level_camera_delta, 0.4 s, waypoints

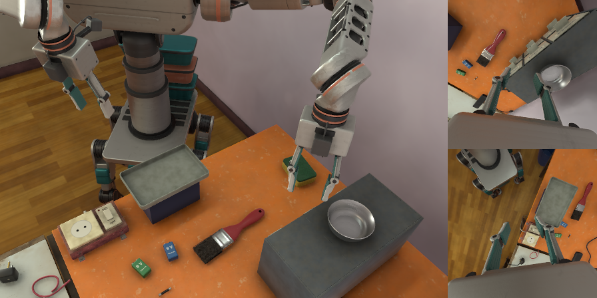R -281 572 671, 11 98 14, 92 -5 -38, 65. L 206 632 495, -2 99 -13, 94 -2 -33, 60. Camera 874, 3 72 69, 100 -4 0

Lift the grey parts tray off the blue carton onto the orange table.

R524579476519536488463 L370538568508538496469
